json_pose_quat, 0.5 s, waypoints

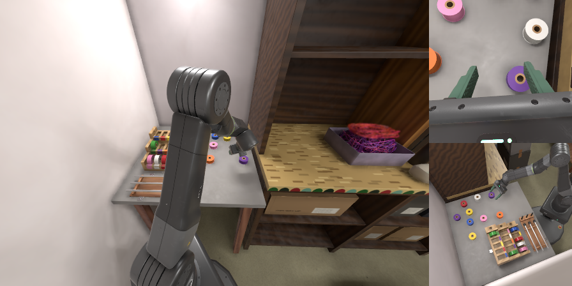R 352 -515 82, 54 -32 -78, -36 -93 13, 72. Base. Camera -98 -51 618, 66 -45 -60, -56 -83 0
{"arm": {"position": [0.352, -0.515, 0.082], "rotation": [0.121, 0.930, -0.150, 0.312], "gripper": 0.072}, "base": [0.000, 0.000, 0.000]}

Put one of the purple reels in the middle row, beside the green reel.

{"arm": {"position": [0.311, -0.546, 0.057], "rotation": [0.109, 0.882, -0.240, 0.391]}, "base": [0.001, 0.000, -0.001]}
